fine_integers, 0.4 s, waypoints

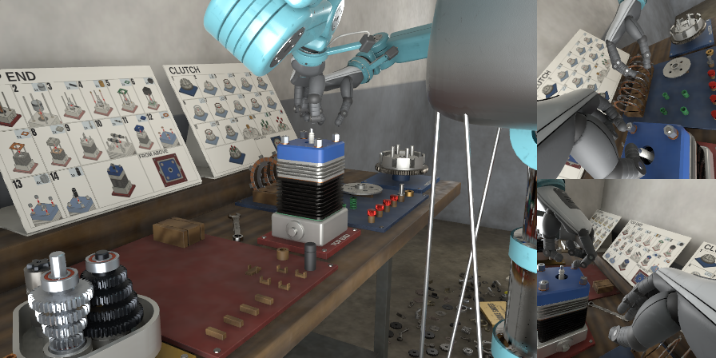R 515 -29 211, -32 39 -86, 52 84 19, 21, tips 15 29 125, 21 65 125, 4 65 125. L 424 104 217, 0 -1 -100, -92 39 0, 12, tips 18 -28 106, 17 -66 108, 7 -44 74. Base. Camera -312 704 340, 80 -55 -23, -57 -82 -1
51528,-2930,21052,-6675,-25937,-4284,2090,1498,2875,12459,2078,6465,12496,418,6464,12503,42382,10435,21732,17253,-26161,114,1226,1755,-2776,10642,1728,-6648,10777,655,-4358,7395,0,0,0

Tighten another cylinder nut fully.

51520,-2957,21058,-6675,-25936,-4288,2070,1553,2931,12432,2082,6472,12495,420,6484,12511,43779,9956,21431,24070,-20125,8,1206,1736,-2716,10623,1702,-6724,10791,654,-4363,7412,3,-4,-1
